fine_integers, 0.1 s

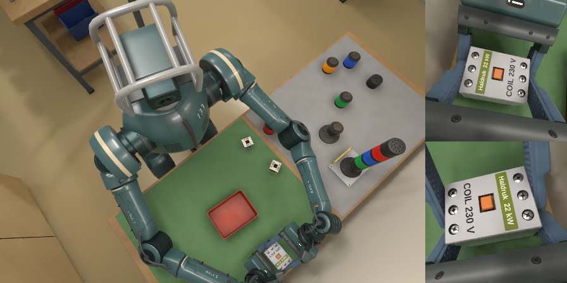R 598 -22 20, 0 72 -69, 100 0 0, 83. L 599 -15 59, 0 -72 -69, -100 0 -1, 77. Base. Camera 409 -117 1006, -25 19 -95, 64 77 -2
59794,-2223,2043,-17471,-17477,-7469,8299,59852,-1523,5946,17431,-17558,7500,7673,0,0,0

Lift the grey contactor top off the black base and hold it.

59827,-2418,1066,-17578,-17561,-7416,8300,59919,-1447,5746,17434,-17539,7470,3673,1,4,0
